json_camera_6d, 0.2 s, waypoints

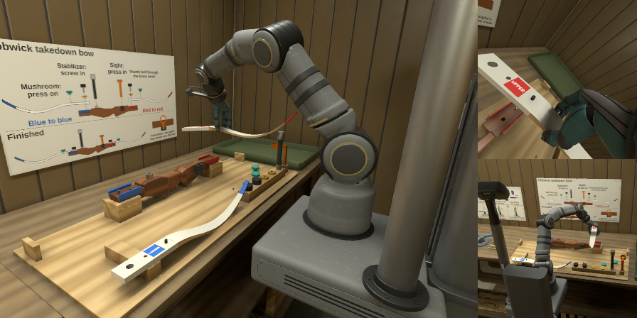R -62 -110 972, -3 96 27, 47 -22 85, 31, tips 13 17 104, 17 61 105, 3 61 105. Base. Camera 388, 3 -96 -29
{"arm": {"position": [-0.062, -0.110, 0.972], "rotation": [-0.881, -0.155, 0.446, 0.471, -0.219, 0.854], "gripper": 0.031, "thumb": [0.013, 0.017, 0.104], "index": [0.017, 0.061, 0.105], "middle": [0.003, 0.061, 0.105]}, "base": [0.000, 0.000, 0.000]}

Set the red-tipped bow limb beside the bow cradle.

{"arm": {"position": [-0.058, -0.124, 0.999], "rotation": [-0.984, -0.076, 0.162, 0.177, -0.292, 0.940], "gripper": 0.016, "thumb": [0.016, 0.046, 0.094], "index": [0.017, 0.042, 0.099], "middle": [0.004, 0.052, 0.102]}, "base": [0.000, 0.000, 0.000]}
